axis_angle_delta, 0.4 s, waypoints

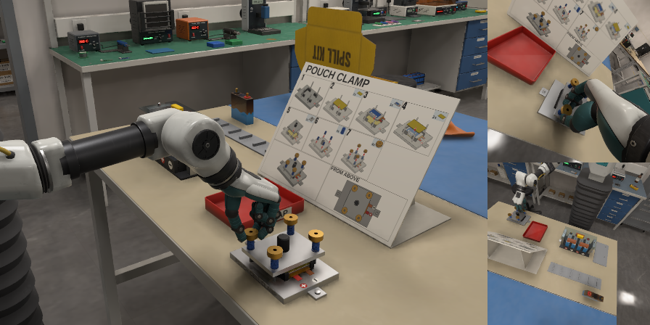R 455 -499 73, 0 0 -100, 100 -4 0, 16, tips 16 31 124, 24 62 124, 5 62 125, -10 43 56, -22 41 51. Base. Camera 48 -1098 514, 50 77 -40, 83 -55 -1

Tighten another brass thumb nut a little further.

position: 0.0 0.0 0.1; rotation: -0.02 -0.23 -0.97 1.3; gripper: 1.2; thumb: 0.0 -0.1 0.0; index: 0.0 0.1 0.0; middle: 0.0 0.1 0.0; ring: 0.0 0.0 0.0; little: 0.0 0.0 0.0
base: 0.0 0.0 0.0
